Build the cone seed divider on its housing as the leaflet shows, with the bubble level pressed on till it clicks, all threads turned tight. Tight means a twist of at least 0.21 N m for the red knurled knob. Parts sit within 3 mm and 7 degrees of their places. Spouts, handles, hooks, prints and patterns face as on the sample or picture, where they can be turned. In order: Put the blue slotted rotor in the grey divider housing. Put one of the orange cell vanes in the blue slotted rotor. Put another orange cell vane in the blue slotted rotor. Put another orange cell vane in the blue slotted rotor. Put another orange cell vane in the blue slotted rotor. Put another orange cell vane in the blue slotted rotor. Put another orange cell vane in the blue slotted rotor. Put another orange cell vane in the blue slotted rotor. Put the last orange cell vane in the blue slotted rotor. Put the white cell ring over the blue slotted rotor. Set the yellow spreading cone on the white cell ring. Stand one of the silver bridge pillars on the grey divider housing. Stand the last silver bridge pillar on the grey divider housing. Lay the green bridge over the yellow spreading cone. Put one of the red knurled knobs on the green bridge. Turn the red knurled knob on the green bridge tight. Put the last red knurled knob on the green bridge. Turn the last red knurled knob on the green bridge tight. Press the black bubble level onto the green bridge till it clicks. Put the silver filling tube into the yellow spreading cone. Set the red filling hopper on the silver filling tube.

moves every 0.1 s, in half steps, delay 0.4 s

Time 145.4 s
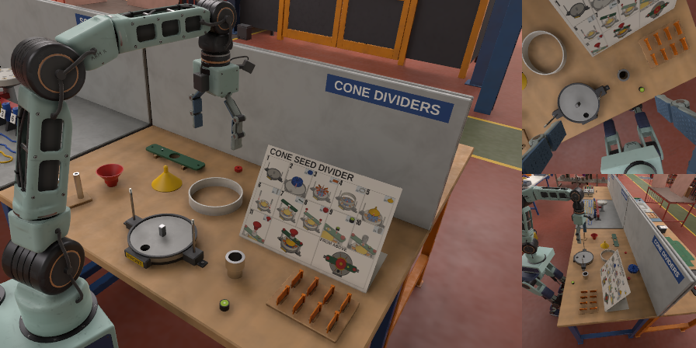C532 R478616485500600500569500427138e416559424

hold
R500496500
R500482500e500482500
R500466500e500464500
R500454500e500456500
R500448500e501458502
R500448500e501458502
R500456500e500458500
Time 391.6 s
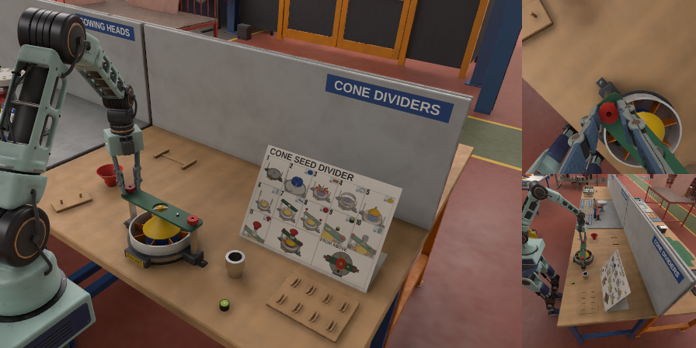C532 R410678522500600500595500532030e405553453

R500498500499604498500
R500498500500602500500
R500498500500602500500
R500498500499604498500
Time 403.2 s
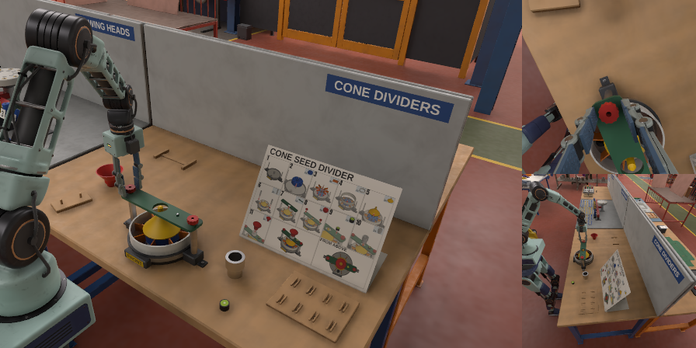C532 R410678522500600500545500589044e412554452

R500500500501390502500
R500500500501390502500
R500500500500390500500
R499502498500392500500
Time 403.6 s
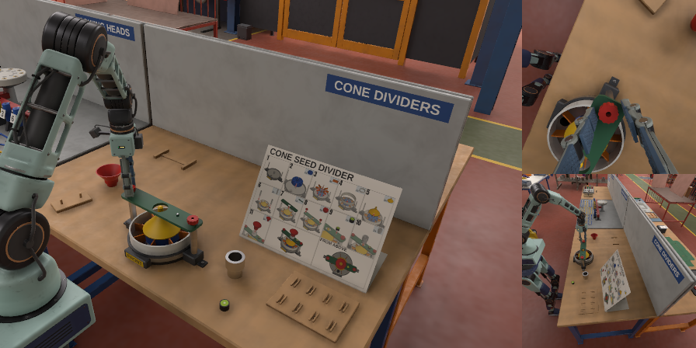C532 R410678522500600499476501597044e417555452

R500500500500398500500
R501500502500418500500
R500500500500440500500
R500500500501468502500
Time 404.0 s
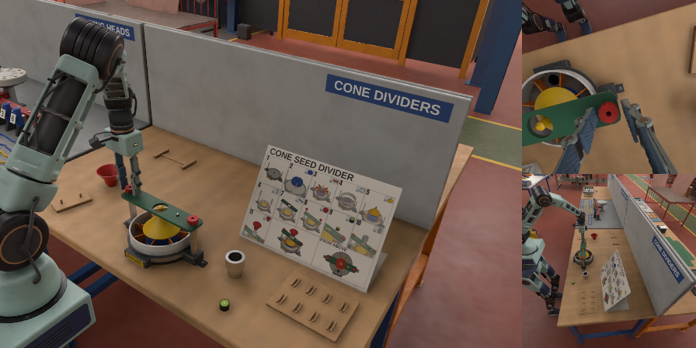C532 R410678522500600500412500547044e425558451

R500500500501490502500
hold
hold
R500502500499496498500
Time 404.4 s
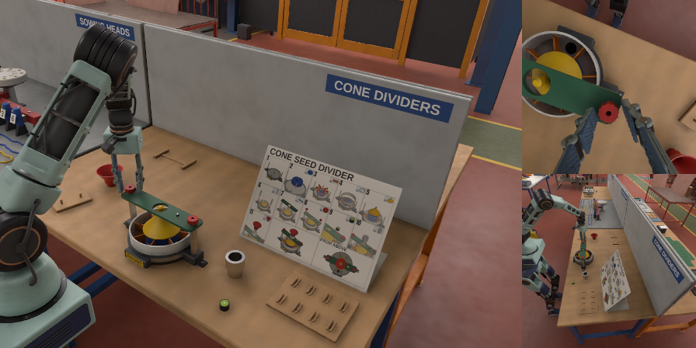C532 R410678522500600500400500493044e432561451

R500502500497490499476
R500502500
R502500499500498500500
hold
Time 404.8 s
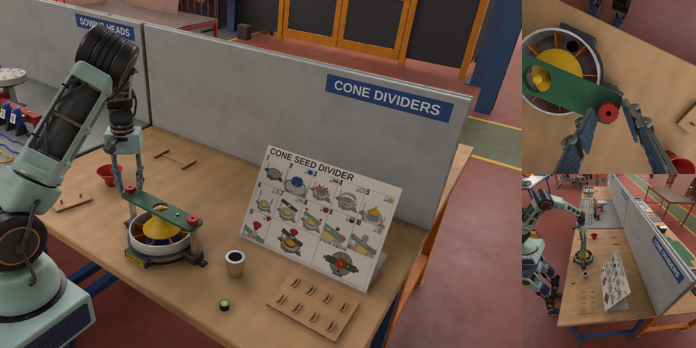C532 R410678522500600500400500491044e432561451

hold
hold
R499500498500502500500
R499500498500522500500
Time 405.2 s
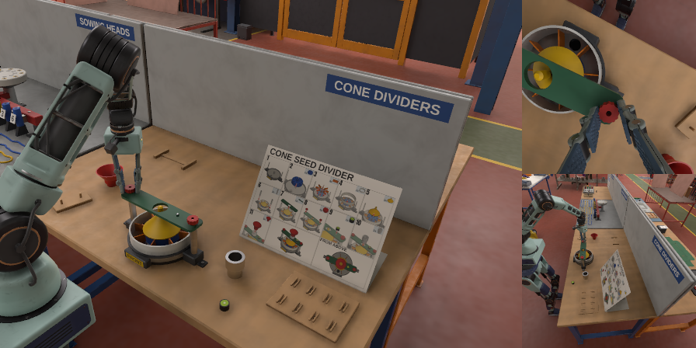C532 R410678522500600499401500487030e432561451

R499500498500546500500
R499500498500572500500
R499500498500594500500
R499500498499606498500
R499500498499610498500
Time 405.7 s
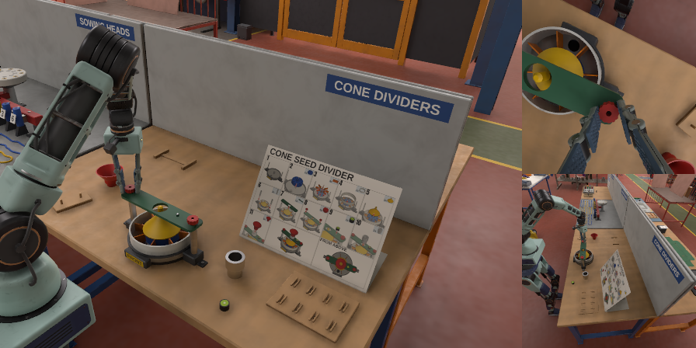C532 R410678522500600499400500498030e431560451

R499500498499612498500
R497500499499610498500
R497500499499610498500
R497500499499610498500
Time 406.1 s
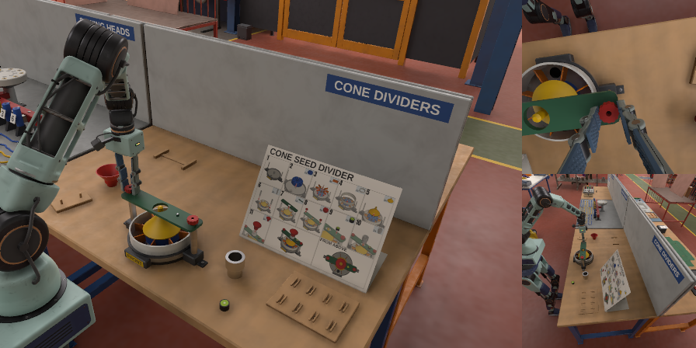C532 R410678522500600499422500563030e424557452

R498500501499608498500
R498500501499610498500
R498500501499610498500
R498500501499610498500
